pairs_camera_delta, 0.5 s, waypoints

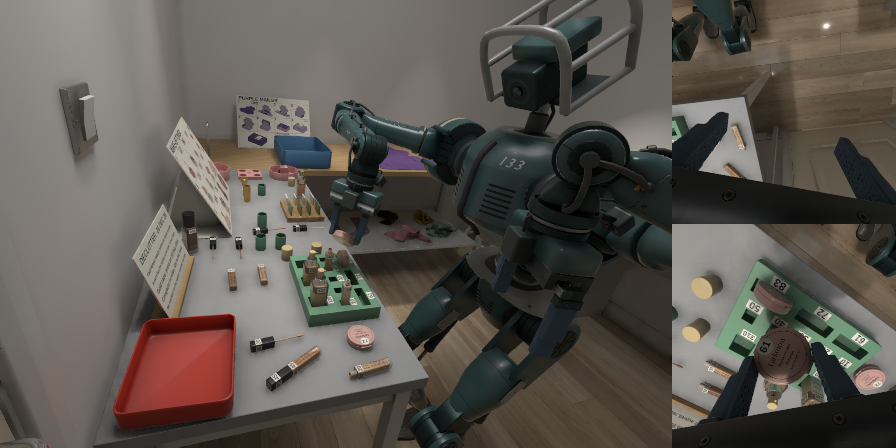R 22 24 811, -25 90 36, 87 37 -32, 56. L 238 113 443, -11 89 43, -5 43 -90, 110. Base. Camera 1305, 11 -90 -43

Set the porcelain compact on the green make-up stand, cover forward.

R: position x=+40 y=+73 z=-65 rotation rx=-25.3 ry=+26.6 rz=+30.5 grip=-10 | L: position x=+0 y=+0 z=+0 rotation rx=-0.1 ry=-0.1 rz=-0.1 | base forward=+0 left=+0 turn_left=+0.0
